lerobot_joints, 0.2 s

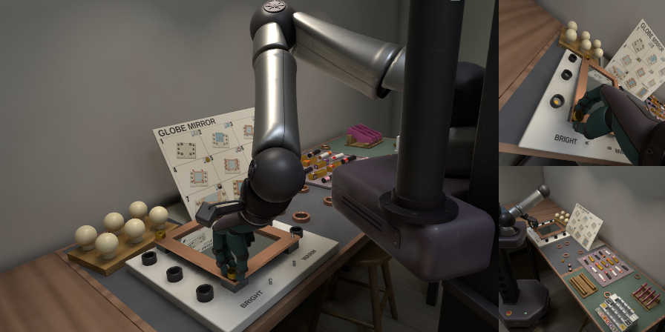R joints -39 68 61 127 68 -84 -32, 146 356 64, 0 -1 -100, 93 36 0, 19, tips 15 28 125, 25 63 126, 6 62 125, -11 43 56, -22 42 51. Torso joints 732. Base. Camera -401 446 436, 93 -22 -31, -25 -97 -6
{"j1.pos": -39.5, "j2.pos": 68.0, "j3.pos": 60.5, "j4.pos": 127.5, "j5.pos": 68.3, "j6.pos": -84.3, "j7.pos": -32.0, "grip.pos": 20, "thumb_x.pos": 14.7, "thumb_y.pos": 28.5, "thumb_z.pos": 125.1, "index_x.pos": 24.7, "index_y.pos": 63.1, "index_z.pos": 125.9, "middle_x.pos": 5.9, "middle_y.pos": 62.3, "middle_z.pos": 125.2, "ring_x.pos": -10.5, "ring_y.pos": 43.3, "ring_z.pos": 55.6, "little_x.pos": -22.1, "little_y.pos": 42.0, "little_z.pos": 50.8, "t1.pos": 732.0, "forward.pos": 0.0, "left.pos": 0.0, "turn_left.pos": 0.0}

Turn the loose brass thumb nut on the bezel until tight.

{"j1.pos": -37.5, "j2.pos": 66.5, "j3.pos": 59.5, "j4.pos": 130.0, "j5.pos": 62.9, "j6.pos": -79.9, "j7.pos": -37.8, "grip.pos": 38, "thumb_x.pos": 14.7, "thumb_y.pos": 18.5, "thumb_z.pos": 124.1, "index_x.pos": 24.7, "index_y.pos": 74.1, "index_z.pos": 124.9, "middle_x.pos": 5.9, "middle_y.pos": 73.3, "middle_z.pos": 125.2, "ring_x.pos": -10.5, "ring_y.pos": 41.3, "ring_z.pos": 59.6, "little_x.pos": -21.1, "little_y.pos": 40.0, "little_z.pos": 53.8, "t1.pos": 732.1, "forward.pos": 0.0, "left.pos": 0.1, "turn_left.pos": 0.0}
